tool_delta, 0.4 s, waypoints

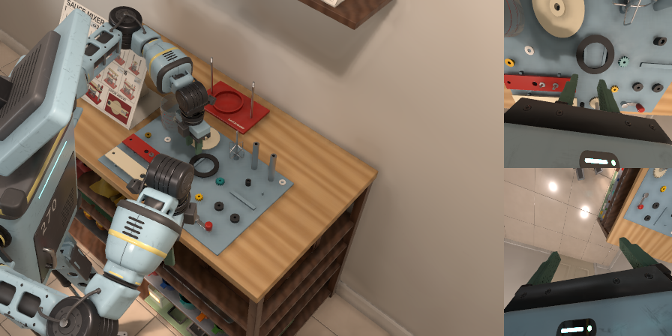R -111 1053 670, 0 100 0, 15 0 99, 110. L -114 1330 1175, 0 100 0, 64 0 -77, 37. Base. Camera 1450, 4 77 63, 100 -5 0

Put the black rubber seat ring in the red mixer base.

R500500500 L527512530500501500492 B500500500
